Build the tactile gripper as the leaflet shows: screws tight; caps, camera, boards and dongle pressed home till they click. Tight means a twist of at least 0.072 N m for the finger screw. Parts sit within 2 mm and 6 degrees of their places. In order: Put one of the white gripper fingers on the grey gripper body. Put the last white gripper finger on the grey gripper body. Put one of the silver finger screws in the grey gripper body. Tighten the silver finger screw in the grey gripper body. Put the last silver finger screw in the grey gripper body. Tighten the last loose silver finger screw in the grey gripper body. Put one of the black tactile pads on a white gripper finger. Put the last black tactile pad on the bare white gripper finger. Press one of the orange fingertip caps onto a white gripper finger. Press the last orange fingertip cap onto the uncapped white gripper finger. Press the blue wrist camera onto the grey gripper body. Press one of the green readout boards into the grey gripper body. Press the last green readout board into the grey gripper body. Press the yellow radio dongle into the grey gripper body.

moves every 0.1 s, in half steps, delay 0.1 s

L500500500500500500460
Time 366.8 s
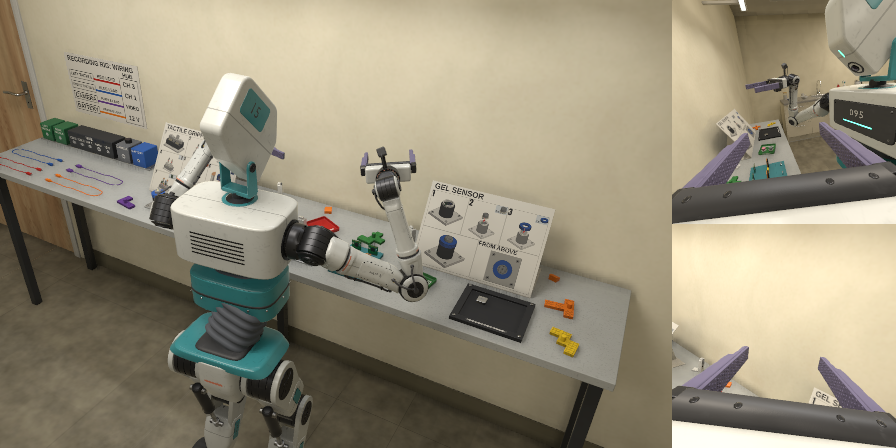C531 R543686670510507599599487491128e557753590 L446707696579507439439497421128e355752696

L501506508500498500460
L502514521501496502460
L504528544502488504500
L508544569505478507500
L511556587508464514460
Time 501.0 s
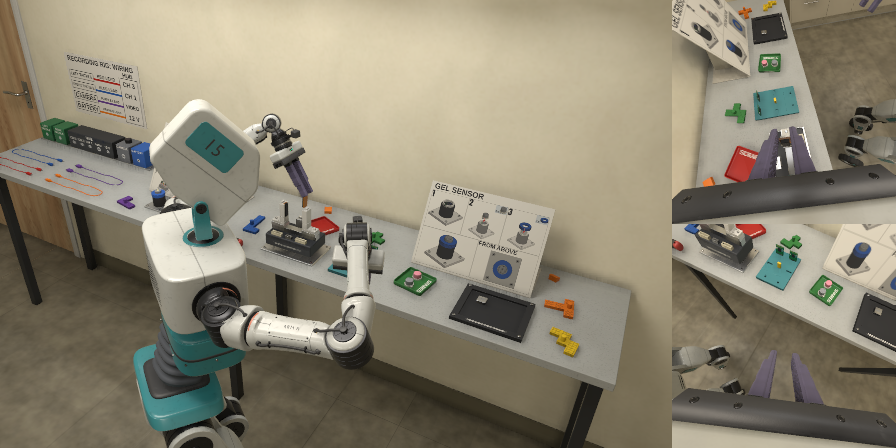C531 R519745575508590543598500483027e508704473 L478735692546584471449499414020e383715692

L500498500496500495500
hold
L500500500
hold
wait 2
L499504498
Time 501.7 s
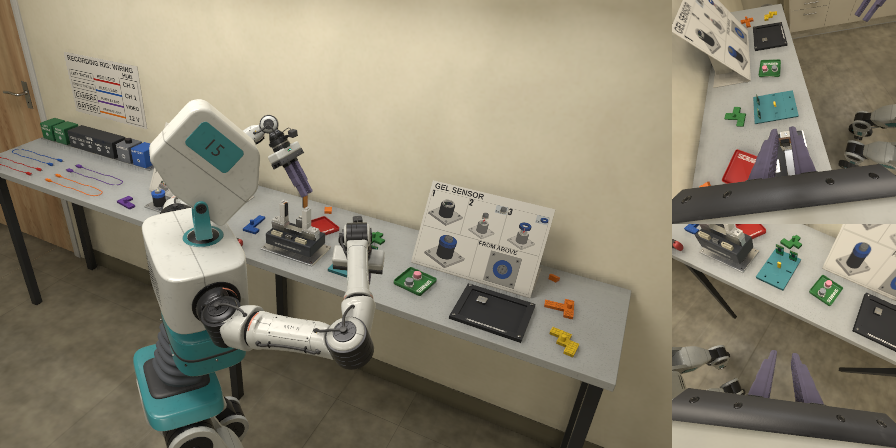C531 R519745575508590543598500483027e508704473 L478735692548582469449498414020e382715691

L499508498
L500510500499502498500
L500510500
L500508500500500500500
L500506500
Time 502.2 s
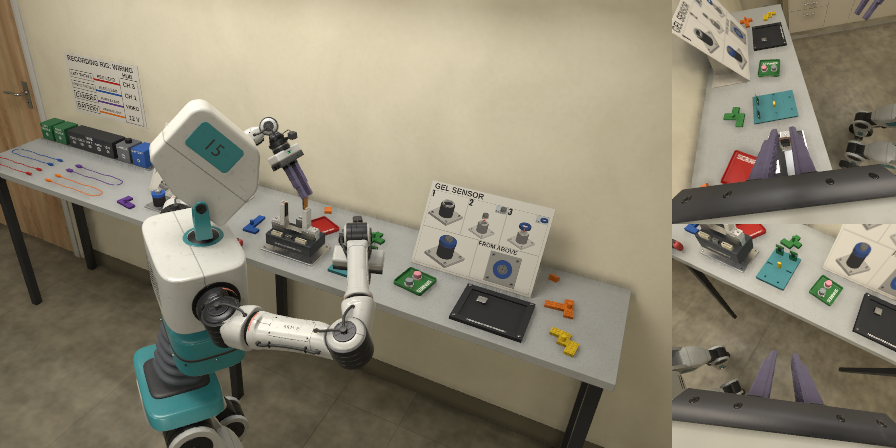C531 R519745575508590543598500483027e508704473 L478737692549581468448498415020e381716691

L500504500
hold
hold
hold
L500514500
L500528500
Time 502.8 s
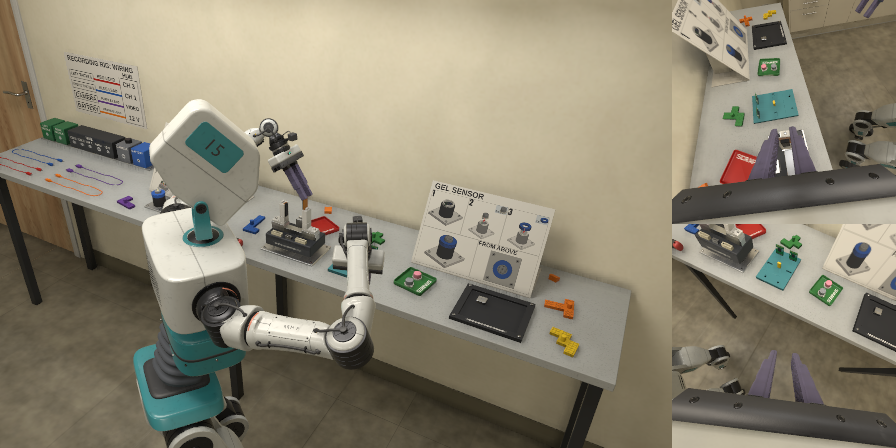C531 R519745575508590543598500483027e508704473 L478738692549582469448498415020e381716691

L500540500500498500500
L500540500
L499532498
L499520498
hold
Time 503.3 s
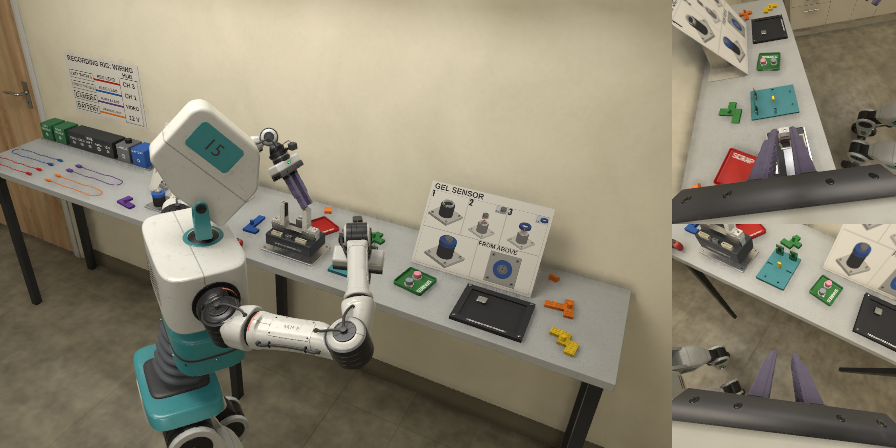C531 R519745575508590543598500483027e508704473 L478747692549582469449499414020e377718691

hold
hold
L500502500498500501514
L500502500498500501506
hold
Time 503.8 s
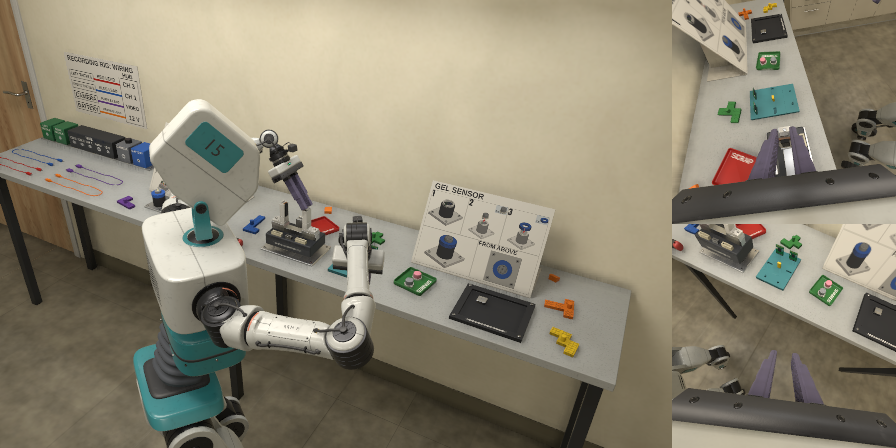C531 R519745575508590543598500483027e508704473 L478748692549581469449498414020e377719691

hold
hold
hold
L499494498
L499482498500500500500
L499464498500500500516
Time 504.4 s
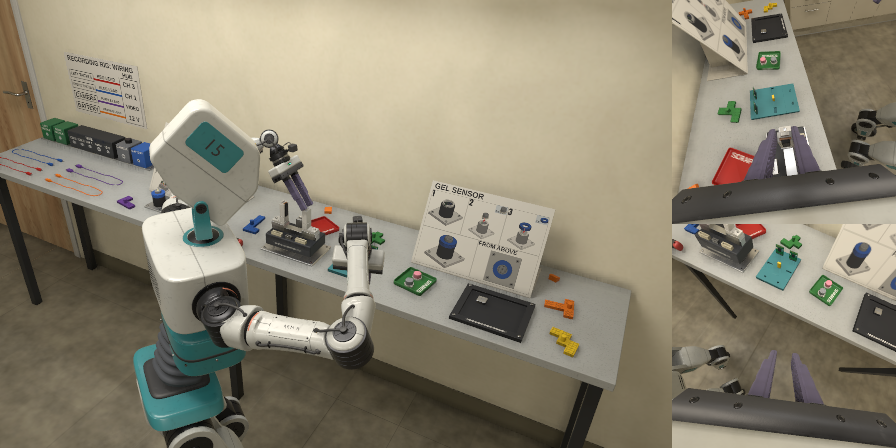C531 R519745575508590543598500483027e508704473 L478747692549582469449498414026e378718691

L500448500
L502448499
L500458500
L500476500
L500490500
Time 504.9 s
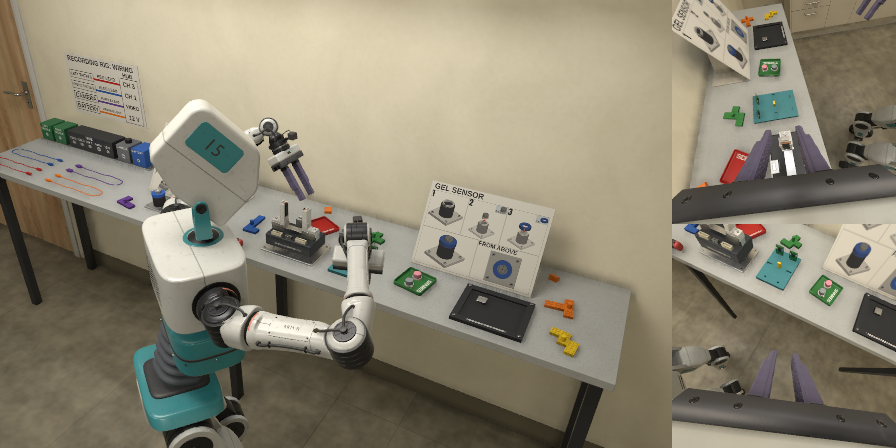C531 R519745575508590543598500483027e508704473 L477735692549582469449498414043e382716691

hold
hold
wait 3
B500500497
B500500487
B500500472
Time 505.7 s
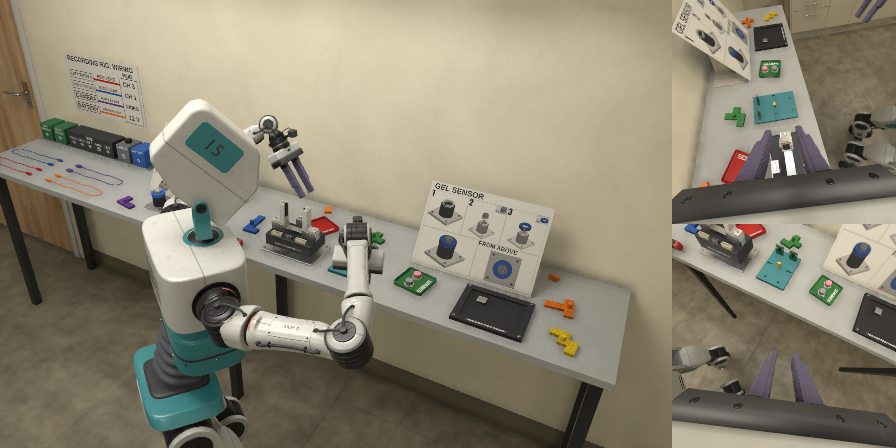C531 R519745574508590543598500482027e507704472 L478735691549582469448498414043e384716692

R501500497 L504500498 B500500457
B500500446
R501500497 B500500437
B500500431
L501500497 B500500428
